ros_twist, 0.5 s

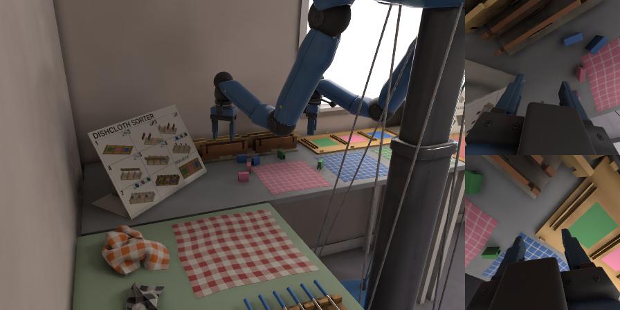R 517 -77 110, -1 -1 -100, 73 -69 0, 64. L 512 357 139, 0 0 -100, -67 -74 0, 62. Base. Camera -789 868 629, 85 -36 -38, -39 -92 0

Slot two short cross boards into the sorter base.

right_twist: {linear: {x: 0.012, y: 0.083, z: 0.005}, angular: {x: 0.00, y: 0.00, z: 0.32}}
right_gripper: {position: 0.061}
left_twist: {linear: {x: 0.018, y: -0.022, z: -0.001}, angular: {x: 0.00, y: 0.00, z: -0.20}}
left_gripper: {position: 0.059}
cmd_vel: {linear: {x: 0.000, y: 0.000}, angular: {z: 0.000}}
